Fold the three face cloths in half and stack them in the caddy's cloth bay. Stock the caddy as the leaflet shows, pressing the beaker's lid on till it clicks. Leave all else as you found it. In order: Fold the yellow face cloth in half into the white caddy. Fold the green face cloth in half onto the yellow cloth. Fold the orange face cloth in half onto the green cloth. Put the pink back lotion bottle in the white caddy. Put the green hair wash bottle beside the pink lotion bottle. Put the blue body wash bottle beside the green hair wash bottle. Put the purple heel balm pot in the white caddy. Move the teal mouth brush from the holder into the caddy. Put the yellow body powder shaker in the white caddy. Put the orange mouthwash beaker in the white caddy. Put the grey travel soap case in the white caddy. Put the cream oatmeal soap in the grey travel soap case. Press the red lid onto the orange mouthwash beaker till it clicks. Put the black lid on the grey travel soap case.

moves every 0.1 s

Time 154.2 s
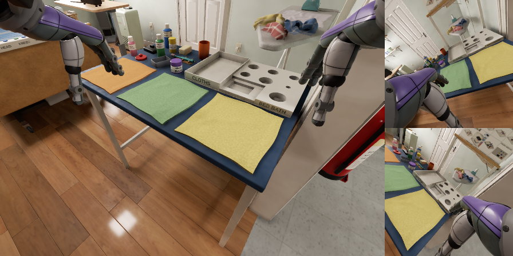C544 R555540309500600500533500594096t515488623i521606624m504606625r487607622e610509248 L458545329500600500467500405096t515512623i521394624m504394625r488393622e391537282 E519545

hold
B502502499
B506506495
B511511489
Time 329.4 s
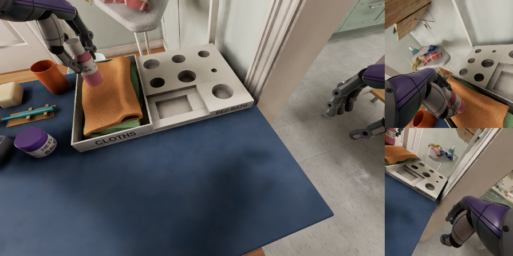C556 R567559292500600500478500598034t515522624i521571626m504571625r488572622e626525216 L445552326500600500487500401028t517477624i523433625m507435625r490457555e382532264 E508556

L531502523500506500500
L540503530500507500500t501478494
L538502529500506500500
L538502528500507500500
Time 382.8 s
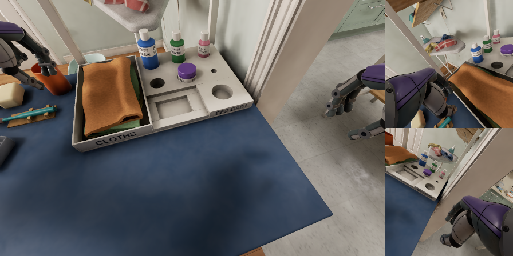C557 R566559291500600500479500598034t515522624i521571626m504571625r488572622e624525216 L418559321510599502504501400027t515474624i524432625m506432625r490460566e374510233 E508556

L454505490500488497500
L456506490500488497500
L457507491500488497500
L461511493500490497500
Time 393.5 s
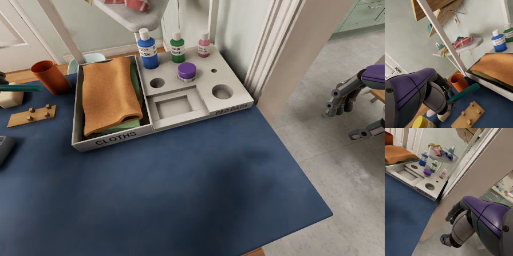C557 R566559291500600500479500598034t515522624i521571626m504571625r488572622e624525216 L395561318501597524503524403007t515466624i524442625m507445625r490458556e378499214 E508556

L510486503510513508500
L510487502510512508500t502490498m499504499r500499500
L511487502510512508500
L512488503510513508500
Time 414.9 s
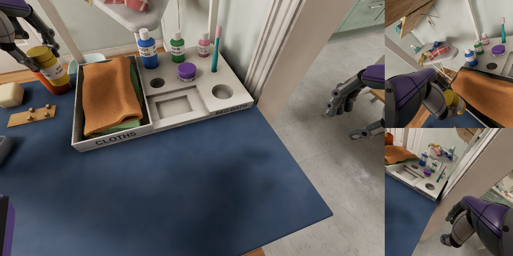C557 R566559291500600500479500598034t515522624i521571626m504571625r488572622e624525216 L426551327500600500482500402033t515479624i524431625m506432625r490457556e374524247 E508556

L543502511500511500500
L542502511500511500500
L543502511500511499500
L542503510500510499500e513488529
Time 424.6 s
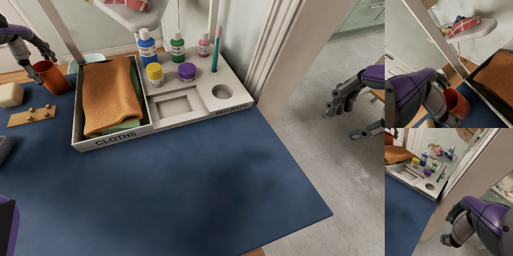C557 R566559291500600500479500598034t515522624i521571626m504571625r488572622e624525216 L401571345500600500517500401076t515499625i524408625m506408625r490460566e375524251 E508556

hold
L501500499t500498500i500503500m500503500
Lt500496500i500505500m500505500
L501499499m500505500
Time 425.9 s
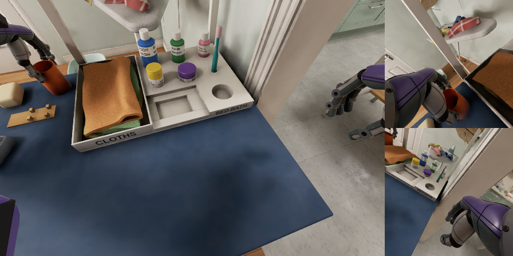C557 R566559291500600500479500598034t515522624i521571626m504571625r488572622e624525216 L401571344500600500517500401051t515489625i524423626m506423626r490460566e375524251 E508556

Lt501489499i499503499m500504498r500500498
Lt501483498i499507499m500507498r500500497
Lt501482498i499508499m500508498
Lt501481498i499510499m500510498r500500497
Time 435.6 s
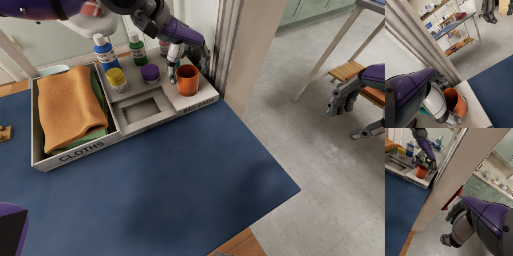C555 R569557295500600500478500598034t515522624i521571626m504571625r488572622e628523220 L500568340500600498416499445067t515495624i523413626m506412626r490460563e414503296 E508556

L500491500t500499500r500500503
L500485500
L499482499r500500501
L498482499
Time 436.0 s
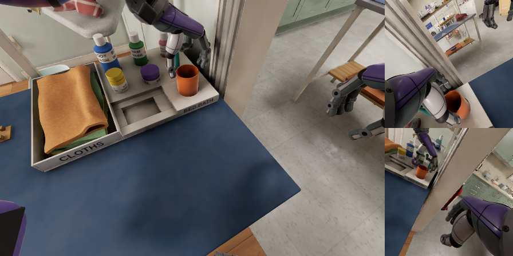C555 R569557295500600500478500598034t515522624i521571626m504571625r488572622e628523220 L499562340500600498417499445067t515494624i523413626m506412626r490460566e413501295 E508556

L497482498501499500500
L496483498501498500500
L494483497501498501500
L494486497501498500500
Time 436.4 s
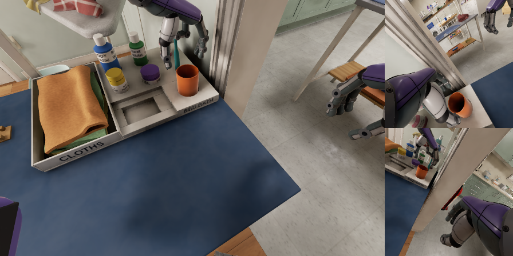C555 R569557295500600500478500598034t515522624i521571626m504571625r488572622e628523220 L498554339500600500418500443067t515494624i523413626m506412626r490460566e411498293 E508556

L497491498
hold
hold
hold
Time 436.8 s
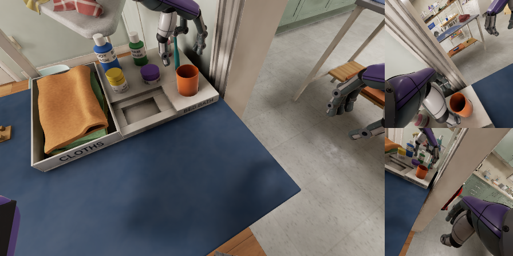C555 R569557295500600500478500598034t515522624i521571626m504571625r488572622e628523220 L497553338500600500418500442067t515494624i523413626m506412626r490460566e410497292 E508556

L482502492t500504500i500496500m500496500
L464503484500499501500t500510500i500490500m500490500
L454503480t500515499i500489500m500486499
L454504479t500514499i500487499m500486500
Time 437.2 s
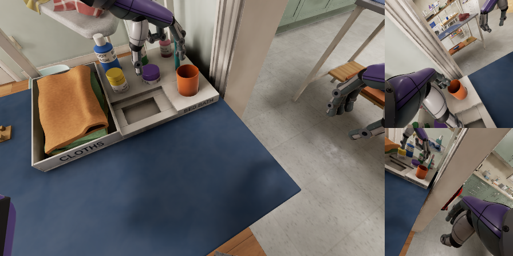C555 R569557295500600500478500598034t515522624i521571626m504571625r488572622e628523220 L483554332500600500419500442091t515506624i524401626m506400625r490460566e400500284 E508556

L456505480m500491500
L456504480i500495499
L455504480
L455504480499499500500
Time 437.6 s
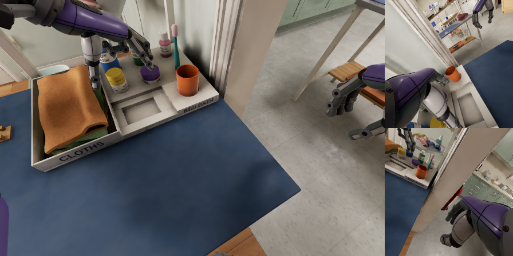C555 R569557295500600500478500598034t515522624i521571626m504571625r488572622e628523220 L465556324500600500419500441096t515512623i524394624m506394626r490460566e386509268 E508556

L454504481
L453504481500499501500
L454504483500497501500
L452505484499494501500
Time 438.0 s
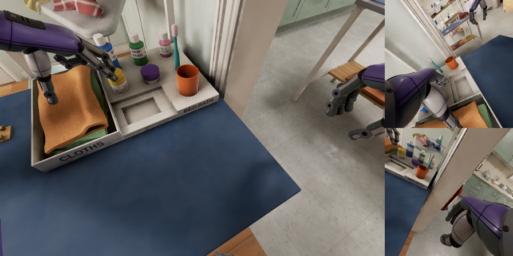C555 R569557295500600500478500598034t515522624i521571626m504571625r488572622e628523220 L445558316500600501421501438096t515512623i524394624m506394626r490460566e378522250 E508556

L451505485499492500500e494531460
L450505486499492500500e498529462
L450505486499492501500e501526465
L449505487500492501500e503524466
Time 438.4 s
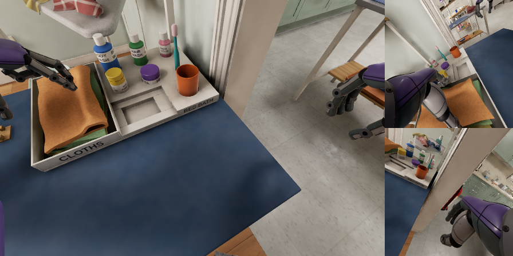C556 R567558293500600500479500598034t515522624i521571626m504571625r488572622e625525218 L423561309500600500428501430096t515512623i524394624m506394626r490460566e374537233 E508556

L449505486500492501500e505522469
L450506486499492501500
L452505485499492501500
L456506484500492501500
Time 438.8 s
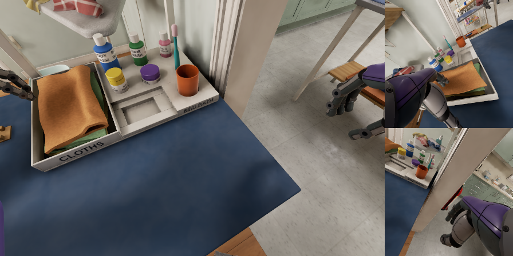C556 R567558293500600500479500598034t515522624i521571626m504571625r488572622e625525218 L403564302500600500436500423096t515512623i524394624m506394626r490460566e377546221 E508556

L462506482500489501500
L468506480499486501500
L473507478499483500500
L477507476500483500500
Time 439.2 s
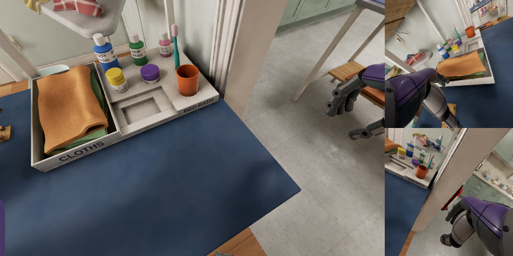C556 R567558293500600500479500598034t515522624i521571626m504571625r488572622e625525218 L390566294500600500454500411096t515512623i524394624m506394626r490460566e381552211 E508556

L479507476500484501500
L479507477499484501500e513507474
L479507477499484500500
L479507476500484500500
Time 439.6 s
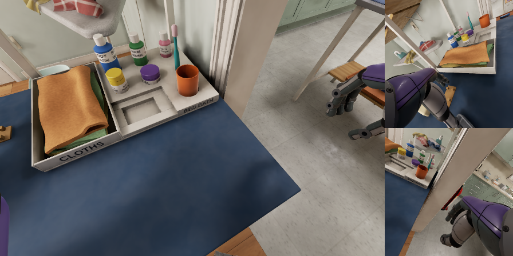C555 R569557295500600500478500598034t515522624i521571626m504571625r488572622e628523220 L383568285500600500476500403096t515512623i524394624m506394626r490460566e389555201 E508556

L481508477500484500500
L483509478500484500500
L487510480500484500500
L491510482500484500500
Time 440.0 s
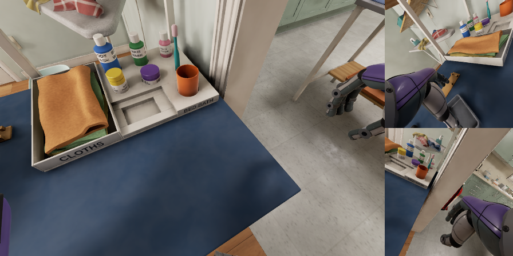C555 R569557295500600500478500598034t515522624i521571626m504571625r488572622e628523220 L377572276500600500499500400096t515512623i524394624m506394626r490460566e396559193 E508556

L496511486499484500500
L498512489499486500500
L499513492500491501500
L499513495500496501500
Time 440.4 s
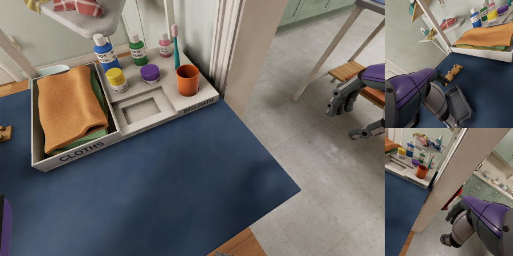C555 R569557295500600500478500598034t515522624i521571626m504571625r488572622e628523220 L376577272499600500516500401096t515512623i524394624m506394626r490460566e402562187 E508556

L500513498500499500500
L501512500
L500507500
L500503500
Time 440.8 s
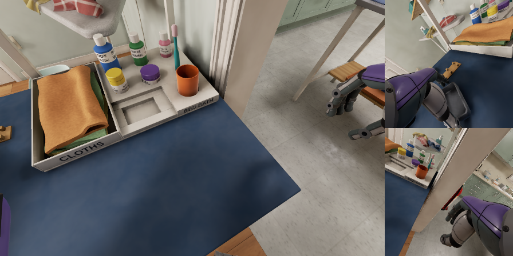C555 R569557295500600500478500598034t515522624i521571626m504571625r488572622e628523220 L376581271500600500516500401096t515512623i524394624m506394626r490460566e404564186 E508556

hold
hold
Lt500493502i500502501m500502500
Lt500491501i500504501m500505500
Li500505501
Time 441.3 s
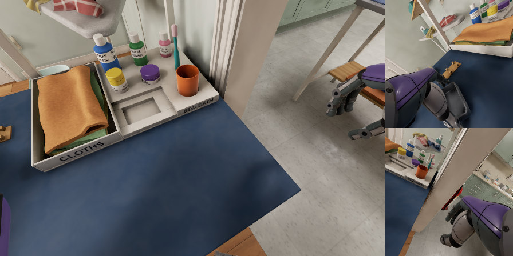C555 R569557295500600500478500598034t515522624i521571626m504571625r488572622e628523220 L376581271500600500516500401095t515506625i524397625m506396626r490460566e405564186 E508556

Lt500496500i500503500m500504500
Lt500501500i500497499m500504500
Li500494498m500504499
Lm500504500
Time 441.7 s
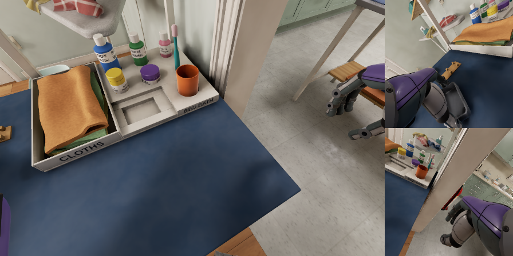C555 R569557295500600500478500598034t515522624i521571626m504571625r488572622e628523220 L376581271500600500516500401089t515505624i523401626m506402625r490460566e405564186 E508556

Lm500505500
Lm500506500
Lm500505500
Lt500496501i501498499m500501500
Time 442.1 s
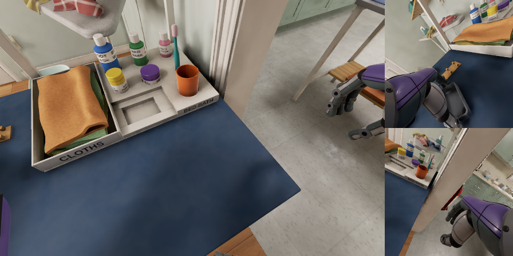C555 R569557295500600500478500598034t515522624i521571626m504571625r488572622e628523220 L376581271500600500516500401088t515506624i523400626m506406625r490460566e405564186 E508556

Lt500490501i500501500m500502500r500500498
Lt500484502i500503501m500505500r500500497
Lt500485502m500507500r500500497
Li500502501m500509500r500500497
